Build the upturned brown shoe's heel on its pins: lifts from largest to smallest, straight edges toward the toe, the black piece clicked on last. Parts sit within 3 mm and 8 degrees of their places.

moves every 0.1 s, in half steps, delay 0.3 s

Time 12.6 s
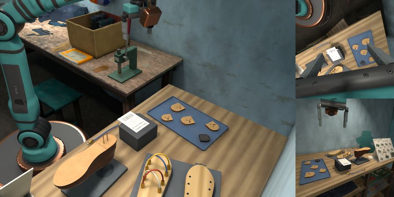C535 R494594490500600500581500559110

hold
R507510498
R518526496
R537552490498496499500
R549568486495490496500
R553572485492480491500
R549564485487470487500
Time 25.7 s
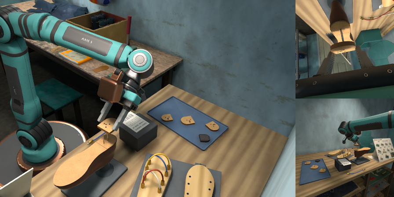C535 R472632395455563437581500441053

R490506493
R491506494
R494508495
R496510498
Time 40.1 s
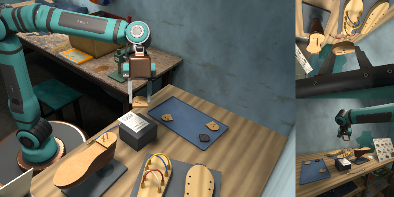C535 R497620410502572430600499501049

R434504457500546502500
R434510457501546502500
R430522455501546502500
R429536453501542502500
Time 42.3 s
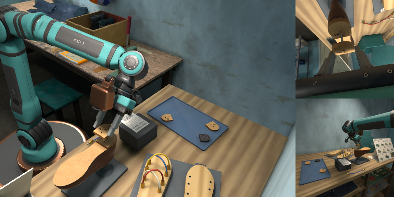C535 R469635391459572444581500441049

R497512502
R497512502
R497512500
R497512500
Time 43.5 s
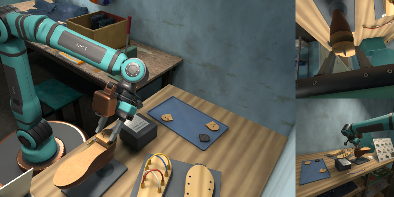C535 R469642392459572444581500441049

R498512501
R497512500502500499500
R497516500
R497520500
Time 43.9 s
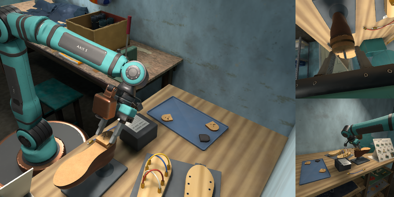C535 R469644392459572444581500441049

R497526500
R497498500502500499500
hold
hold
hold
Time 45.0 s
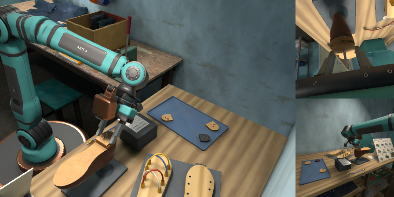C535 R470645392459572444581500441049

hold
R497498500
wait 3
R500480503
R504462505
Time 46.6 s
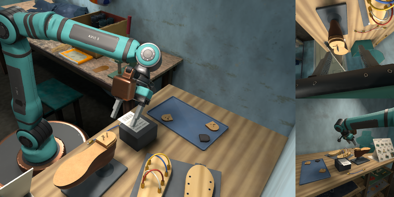C535 R486633403465572440587500450067

R614530570499460498500
R614530571499460498500
R614530571500458500500
R612530569500458498500
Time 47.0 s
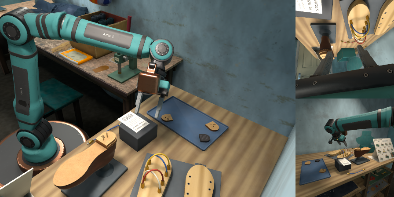C535 R506636415481572433596500472062

R613530567500458498500
R614534568502458498500
R614538567502458498500
R614540567500458498500
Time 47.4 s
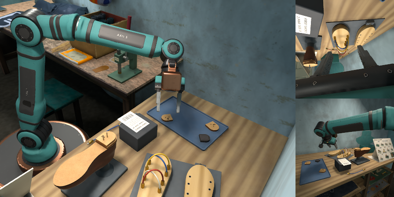C535 R527642427497572430600501497062

R613540566500460498500
R612544566500460498500
R611548563501460498500
R603558557501462498500
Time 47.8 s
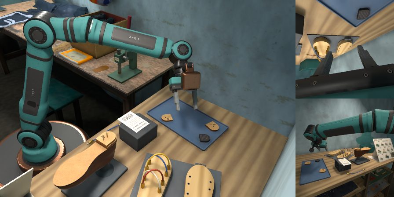C535 R547649439515572432598500521062

R594564546501470498500
R573568529500480500500
R551566514
R529554503
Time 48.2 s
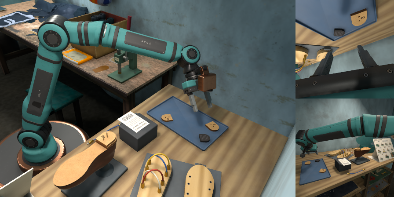C535 R567657450530572437590500544062

R514538496501498498500
R505520496
hold
hold
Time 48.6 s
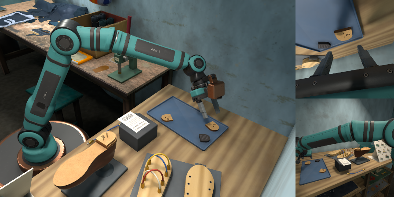C535 R578669454535572440586501551062

R497498501
hold
R498498499
R502506492
R507514485
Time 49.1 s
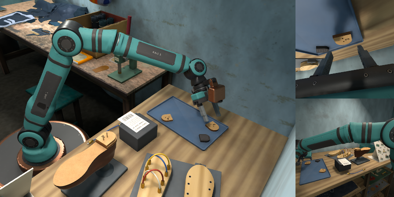C535 R579672454536572441586500552062

R508526484
R506530487
R501528494
R499524497
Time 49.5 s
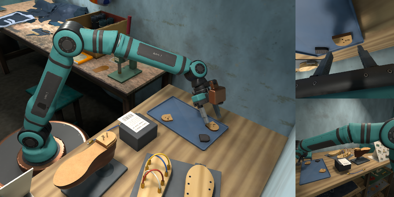C535 R580674452536572441586500552062

R497516501
R497512501
hold
hold
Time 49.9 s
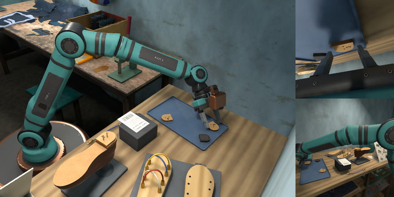C535 R581680451536572441586500552062

hold
hold
R497496501500500500460
R497496501500500500460
R497496501500500500460
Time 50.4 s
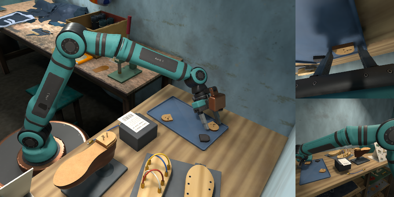C535 R581681451536572441586500552062

R497496501500500500490
R497496501500500500490
R497496501500500500490
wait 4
R497480498
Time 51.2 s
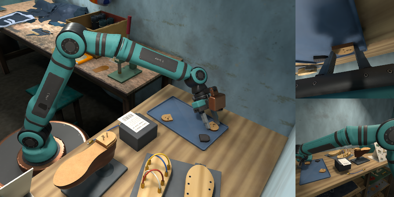C535 R581681451536572441586500552046

R493460496
R482428491498498499500
R469408486498494499500
R452398478501484498500
R441398470501472498500
R434410466501462498500
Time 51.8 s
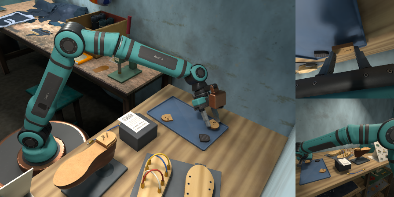C535 R580676450536572441585500552046

R431424465500456500500
R430436465500454500500
R428442465500454500500
R424444464500454500500
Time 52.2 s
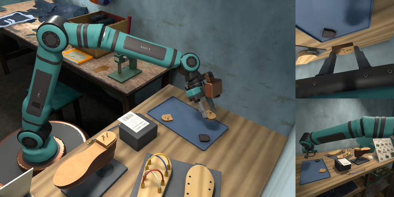C535 R571659445544572447577500564046

R422446465500454500500
R422448464500454500500
R422448465500454500500
R422450463500452500500
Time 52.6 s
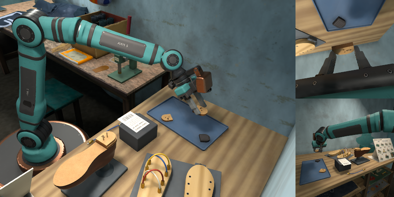C535 R559649439557572461556500583046

R420450463500452500500
R420452461500454500500
R419452462500454500500
R419452463500454500500
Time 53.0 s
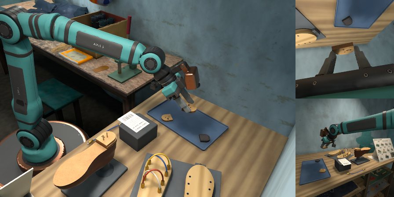C535 R545640433566572479531500595046

R418452462500452500500
R419452463500452498500
R417454461500452498500
R416458460500452500500
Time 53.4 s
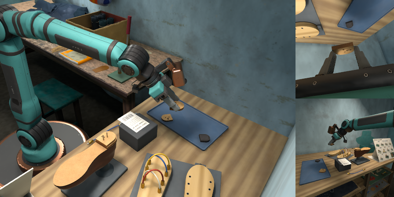C535 R531632426569572498503500600046

R412464457500454502500
R410468456499454502500
R409474456500454500500
R407482457500452500500
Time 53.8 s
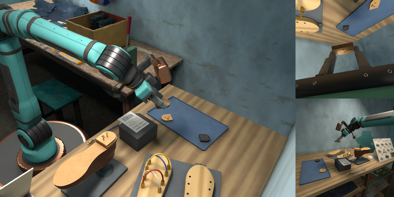C535 R517624419568571518475500597046

R406490455499452502500
R406500455501452503500
R404512452500454503500
R401526450500458503500
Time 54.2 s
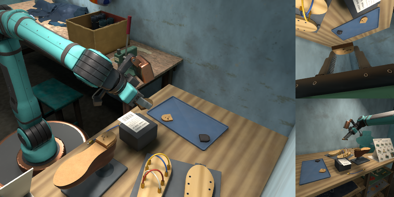C535 R501619411561571536449501586046

R401540451500462503500
R418554459500474503500
R440560469500484503500
R465556484
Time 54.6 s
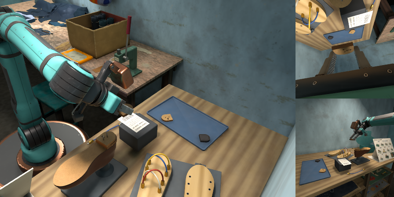C535 R485621403549571551427501568046

R482544493
R493526498
hold
hold
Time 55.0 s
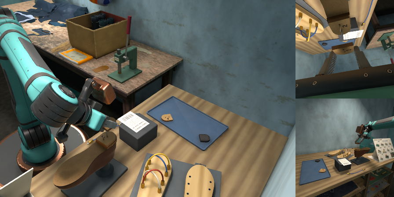C535 R473630396542571557419500559046

R498498501
hold
hold
R497502500
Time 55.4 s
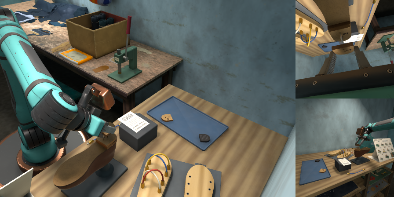C535 R472634396541572556419500559046

R495506496
R494508495
R494508495
R496510498
R497512500
R498512501
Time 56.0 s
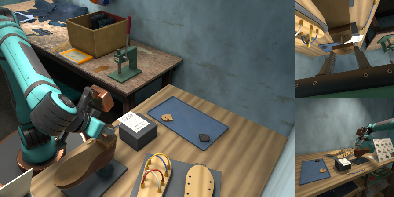C535 R472635395541572556419500559046

R498512501
R498512501
R498514501
R498514501
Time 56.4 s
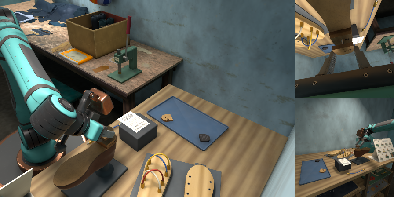C535 R471637395541572556419500559046

R498514501
R498514501
R498514501
R498514501
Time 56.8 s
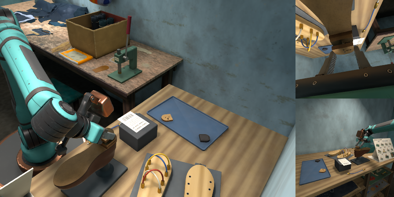C535 R471640395541571557419500559046

R498514501
R498514501
R498516501
R498520501
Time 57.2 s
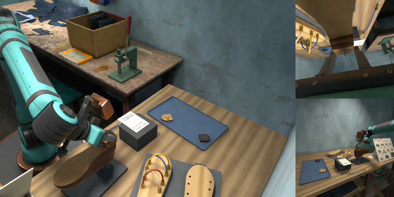C535 R471642395541571557419500559046

R498526501
R498498501498500501500
hold
R498498501
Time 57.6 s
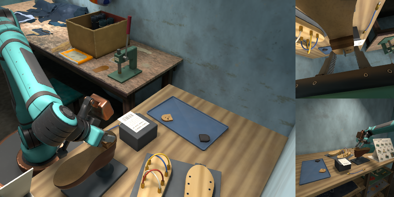C535 R471642395542571557419500559046

hold
hold
hold
R498498501498500501518
hold
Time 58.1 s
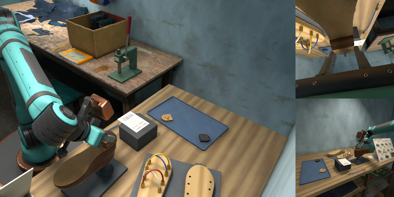C535 R471642395542571557419500559046

hold
R498498501
hold
hold
hold
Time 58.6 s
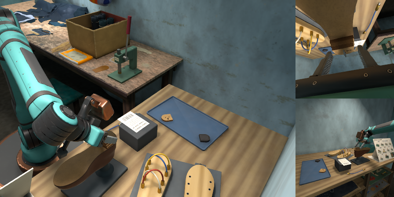C535 R471642395541572556419500559064

hold
R500498503
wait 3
R500482503
R503466508
R516448525498502501500
R531442546498504501500
R549454571494510505500
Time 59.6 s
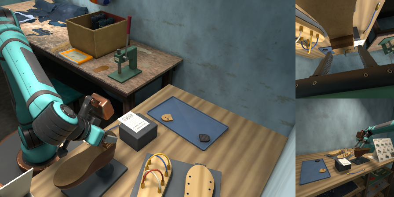C535 R472641395541572556419500559064

R563476588490518507500
R571502597486524511500
R574518597484528513500
R573530595485530513500
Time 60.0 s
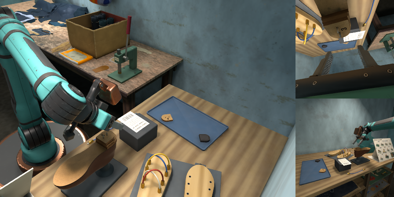C535 R478633403542574553421500562064

R571534595486530514496
R570536595488532516500
R569538594487530515500
R565544595488530516500
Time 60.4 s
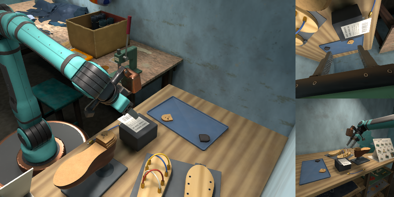C535 R491636420543582539433500574064

R563550594488530516500
R561554593489532517500
R561558589492530518500
R562558589493530519500
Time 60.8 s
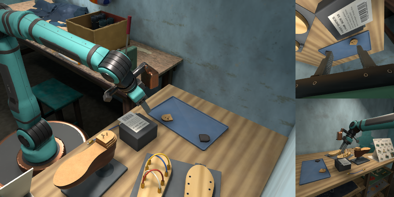C535 R503644437540588525447500585060

R564558587493530519500
R561564577493526517500
R556570564495522515500
R543572545497514510500
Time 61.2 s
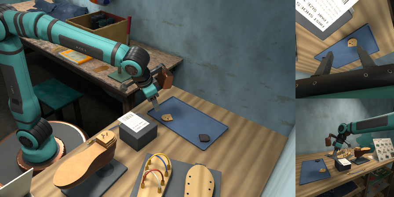C535 R515654453532594513464500593060

R531566529499508504500
R519550515
R510536509
R505518503
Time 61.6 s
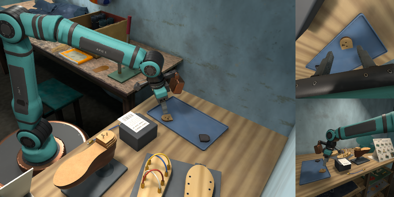C535 R524667463525597506476500597060

hold
hold
hold
hold
